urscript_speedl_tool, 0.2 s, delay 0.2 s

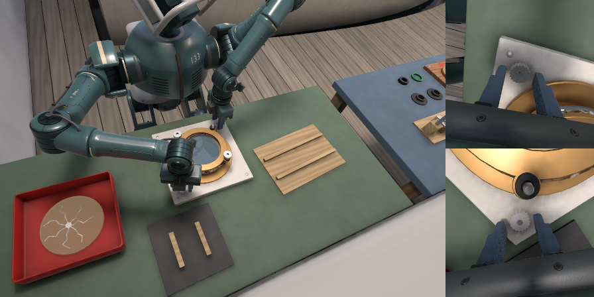R -40 757 329, 1 100 1, 100 -1 -3, 38. L 67 758 600, 0 100 -1, 43 -1 -90, 38. Base. Camera 1652, 10 84 53, 99 -11 0

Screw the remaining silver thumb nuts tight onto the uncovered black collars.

speedl(in_tool([0.000, 0.000, 0.013, 0.00, 0.00, 0.00]), a=5) # right
rq_move(167) # right
speedl(in_tool([0.002, 0.002, 0.012, 0.00, 0.00, 0.00]), a=5) # left
rq_move(168) # left
set_base([0.000, 0.000, 0.00])
